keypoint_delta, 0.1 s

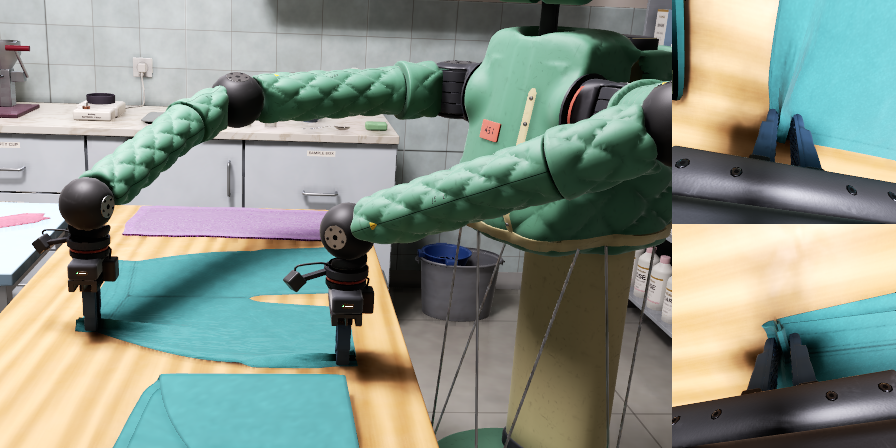R -397 559 1262, 0 100 0, -6 0 100, 15. L 32 561 1169, 0 100 1, -6 -1 100, 15. Base. Camera 1375, 1 28 96, 100 -4 0

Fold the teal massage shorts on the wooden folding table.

R499503503500500508501499494 L500503504502500492501499506 B500500500
